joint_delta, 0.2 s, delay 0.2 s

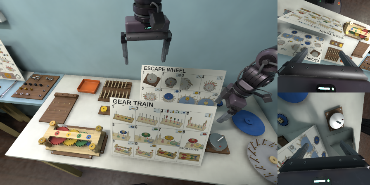R joints 109 81 -112 100 -82 12 45, 421 -413 171, 0 18 -98, -90 42 8, 110. L joints 142 -11 -121 66 -78 62 159, 485 -68 428, 0 0 -100, 0 100 0, 110. Torso joints 821. Base. Head -6 49. Camera 134 -12 669, 65 -6 -75, -10 -99 0

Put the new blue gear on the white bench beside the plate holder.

R620453385498488479441500 L502498498498499503498500 T499
